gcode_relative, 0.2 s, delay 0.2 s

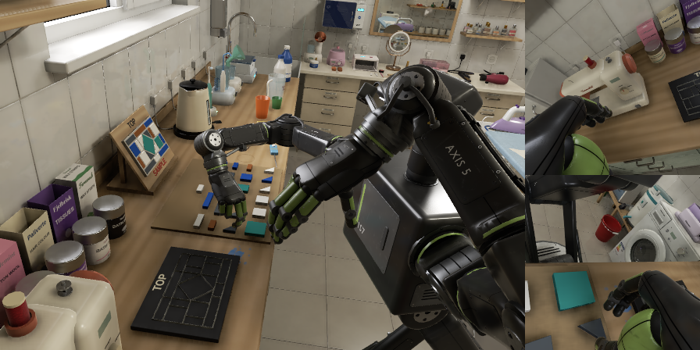R 359 -299 58, 0 0 -100, -45 89 0, 34, tips 15 22 124, 24 70 125, 6 71 125, -10 40 66, -22 39 60. L 315 183 384, 0 0 -100, -100 0 0, 96, tips 15 12 123, 21 -106 124, 4 -106 125, -13 -107 122, -28 -104 102. Base. Camera 507 635 725, -21 -85 -48, -98 19 7

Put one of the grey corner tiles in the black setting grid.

T1 G91 G1 X-0.4 Y-0.1 Z-0.3 A0.0 B0.0 C0.0 S22.5
T1 M100 (thumb) 0.0 5.1 -0.5
T1 M100 (index) -0.5 -1.1 -0.5
T1 M100 (middle) 0.0 -1.6 -0.5
